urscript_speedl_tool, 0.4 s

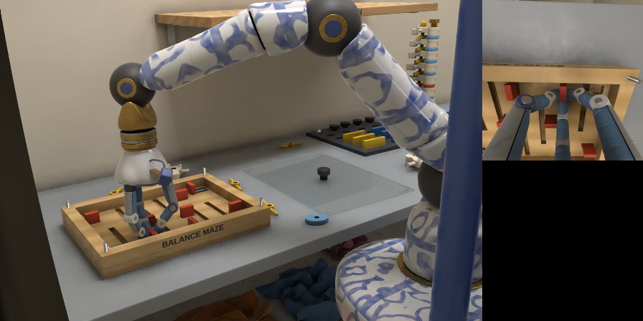R -171 395 818, 3 100 -7, -100 3 -8, 5, tips 0 -11 146, 10 7 146, -6 4 145. Base. Camera 433, -1 32 95, 100 3 0

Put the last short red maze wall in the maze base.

speedl(in_tool([0.000, 0.000, -0.002, 0.00, 0.02, 0.00]), a=5)
rq_move(245)
set_thumb([0.003, -0.031, 0.015])
set_index([0.035, 0.029, 0.023])
set_middle([-0.022, 0.011, 0.012])
set_base([0.000, 0.000, 0.000])
